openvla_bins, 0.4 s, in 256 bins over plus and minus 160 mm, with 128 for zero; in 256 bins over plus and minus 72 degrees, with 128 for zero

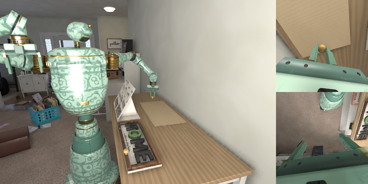R -532 -102 666, 0 96 28, 91 -12 39, 110. L 152 43 1448, 0 96 30, -94 -10 31, 24. Base. Camera 548, -1 -96 -29

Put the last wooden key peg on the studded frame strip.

128 128 128 128 128 128 255 119 152 47 128 96 117 3 128 128 128
